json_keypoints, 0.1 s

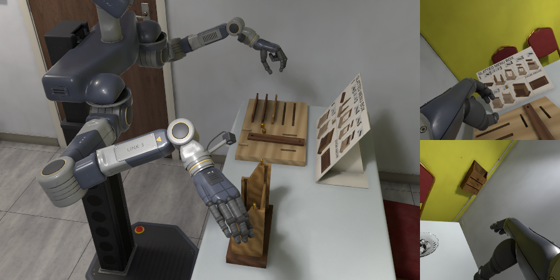R 473 -539 377, 27 -32 -91, 58 -69 42, 96, tips 15 -12 123, 21 106 124, 4 106 125, -13 107 122, -28 104 102. L 536 403 301, 30 -23 -93, -95 -3 -30, 28, tips 15 -25 125, 24 -69 126, 7 -68 125, -10 -40 66, -21 -39 59. Base. Camera 547 -1198 1084, -15 80 -58, 99 16 -3
{"right": {"points": [441.0, -500.6, 485.9, 439.4, -498.9, 352.6, 507.2, -579.6, 401.3], "thumb": [15.0, -12.1, 123.1], "index": [21.1, 105.7, 124.2], "middle": [4.0, 106.3, 125.3], "ring": [-12.5, 106.7, 121.6], "little": [-28.1, 104.4, 102.2]}, "left": {"points": [500.2, 430.4, 411.9, 513.0, 402.3, 293.5, 558.9, 403.8, 307.9], "thumb": [14.8, -25.2, 124.7], "index": [23.7, -68.6, 125.8], "middle": [6.7, -68.0, 125.3], "ring": [-9.8, -40.3, 65.8], "little": [-21.5, -38.9, 59.4]}, "base": [0.0, 0.0, 0.000]}

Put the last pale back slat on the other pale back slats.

{"right": {"points": [441.1, -500.8, 485.5, 439.4, -499.2, 352.3, 507.2, -579.8, 400.9], "thumb": [14.9, -12.0, 123.1], "ring": [-12.6, 106.7, 121.6], "little": [-28.2, 104.3, 102.2]}, "left": {"points": [509.9, 457.3, 372.8, 514.5, 435.9, 252.4, 561.4, 436.3, 263.8], "thumb": [14.9, -25.6, 124.7], "index": [23.5, -68.9, 125.8], "middle": [6.6, -67.9, 125.3], "ring": [-9.9, -40.3, 66.0], "little": [-20.8, -38.8, 59.1]}}
